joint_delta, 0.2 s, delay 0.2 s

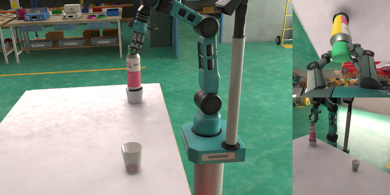R joints -9 -2 71 2 90 -92, 389 53 272, 34 5 -94, -14 99 0, 40, tips 0 -28 122, 19 20 123, 0 27 123, -19 20 123. Camera 401 1484 623, -4 -92 -39, -100 6 -4

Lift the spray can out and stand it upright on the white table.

R543606327476567517485t500520495i500492497m500490497r500489497
